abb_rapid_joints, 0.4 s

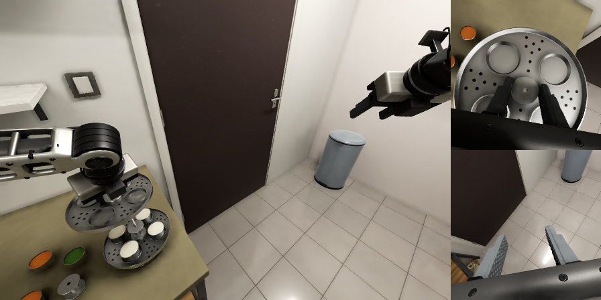R joints 73 78 -40 114 68 -91 -138, 469 -416 406, 69 -18 -71, -26 -97 0, 57. L joints 102 45 -104 115 68 -94 -67, 468 231 225, 37 34 -86, 68 -73 0, 39. Torso joints 468. Base. Camera 129 -13 543, 84 -12 -53, -14 -99 0
T_ROB_R: MoveAbsJ [73.4,78.3,-39.5,114.3,67.7,-90.9,-137.6], vmax, fine, tool0;
T_ROB_R: g_MoveTo 57.1;
T_ROB_L: MoveAbsJ [102.3,45.0,-103.8,115.4,67.7,-93.6,-67.0], vmax, fine, tool0;
T_ROB_L: g_MoveTo 39.4;
Set_torso [467.8];
Set_base [0.0,0.0,0.0];

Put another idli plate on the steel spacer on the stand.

T_ROB_R: MoveAbsJ [73.3,78.4,-39.5,114.3,67.7,-90.8,-137.6], vmax, fine, tool0;
T_ROB_L: MoveAbsJ [101.9,42.2,-103.8,114.7,68.0,-93.5,-65.6], vmax, fine, tool0;
T_ROB_L: g_MoveTo 0.2;
